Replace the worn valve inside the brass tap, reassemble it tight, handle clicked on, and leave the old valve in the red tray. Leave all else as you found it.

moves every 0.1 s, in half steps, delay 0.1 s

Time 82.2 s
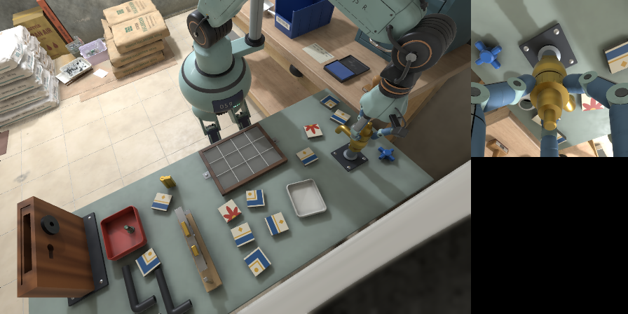C558 R575628344500600500415500552031t500477645i520512645m479512645e514541402

hold
Rt500508497i489495495m511494495
R500500500500498500500t500501500i499500500m501500500
R500500500500494500500t500498500i502501500m498501500
R498500499500484500500t500497500i503501500m498501500
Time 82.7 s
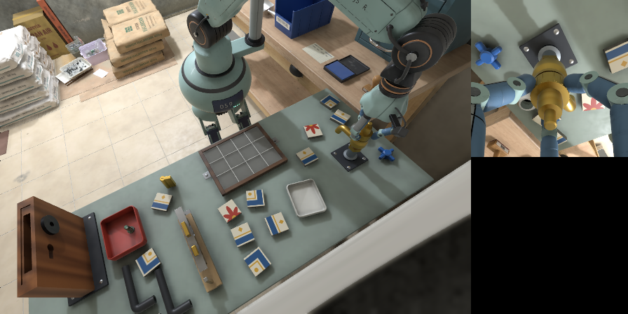C558 R575628344500600500414500551034t500476645i521513645m478512645e514541402

R500500500500448500500
R500500500500410500500
R500500500500394500500t500499500m499501500
R500500500500388500500t500498500i501501500
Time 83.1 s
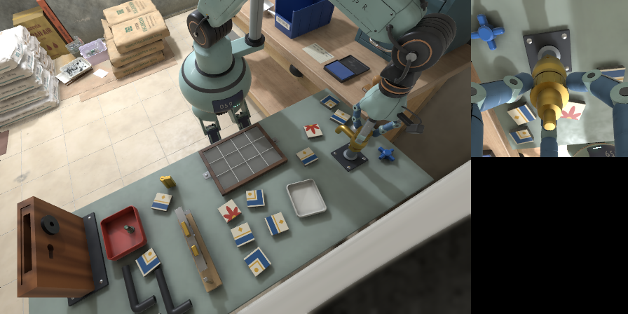C558 R575628344500600500400500506038t500473645i524514645m476513645e514541402

R500500500502390501500i501501501m498501501
R500500500502390501500t500498501i502501501m498501501
R500500500501392498500t500498501i502501501m498502501
R500500500501390498500t500498501
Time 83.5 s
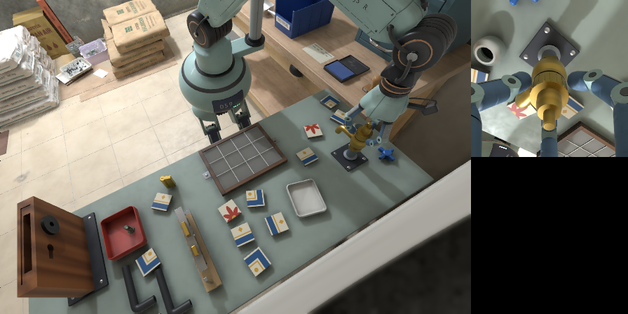C558 R575628344500600500428500430042t500471646i525515646m475514646e514542402

R500500500500390500500
R500500500502390501500
R500500500502392501500
R500500500500392500500
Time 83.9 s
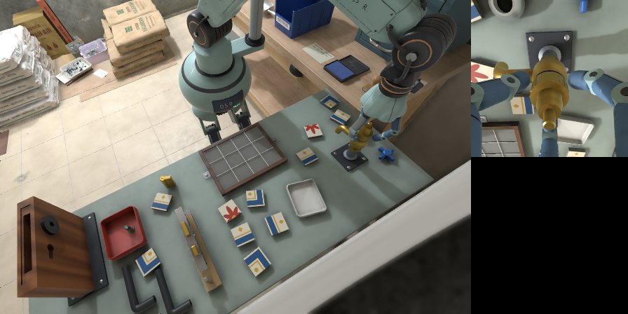C558 R575628344500600500502500400045t500469646i526515646m474515646e514541402

R500500500500390500500
R500500500500388500500
R500500500502388501500
R500500500502390501500
